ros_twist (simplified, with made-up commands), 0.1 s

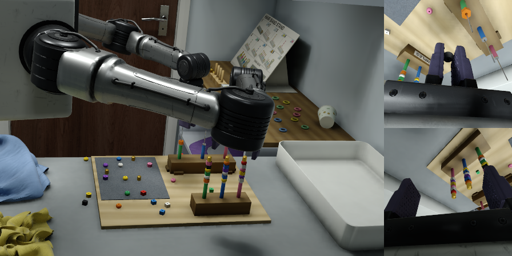R 491 -199 247, 1 0 -100, -70 71 0, 94. L 486 86 194, 0 -1 -100, 88 47 0, 15. Base. Camera -179 -1295 831, 41 82 -39, 91 -40 11

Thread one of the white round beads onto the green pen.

right_twist: {linear: {x: 0.000, y: 0.000, z: 0.000}, angular: {x: 0.00, y: 0.00, z: 0.00}}
right_gripper: {position: 0.094}
left_twist: {linear: {x: 0.014, y: 0.087, z: -0.014}, angular: {x: 0.00, y: 0.07, z: 0.10}}
left_gripper: {position: 0.009}
cmd_vel: {linear: {x: 0.000, y: 0.000}, angular: {z: 0.00}}
